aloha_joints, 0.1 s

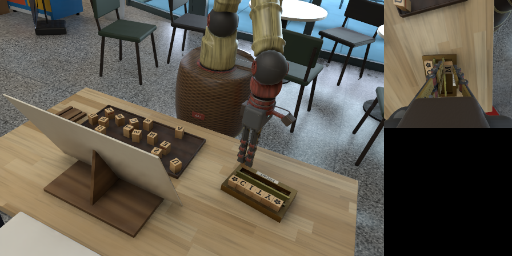R joints -30 19 31 81 0 48 131, 563 308 89, 0 0 -100, -98 18 0, 25. Torso joints 177. Base. Camera 1265 405 668, -75 -30 -59, -42 90 7
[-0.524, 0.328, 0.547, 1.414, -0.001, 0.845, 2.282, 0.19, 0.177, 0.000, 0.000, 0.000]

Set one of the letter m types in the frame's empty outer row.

[-0.527, 0.335, 0.557, 1.416, -0.005, 0.824, 2.287, 0.00, 0.177, 0.000, 0.000, 0.000]
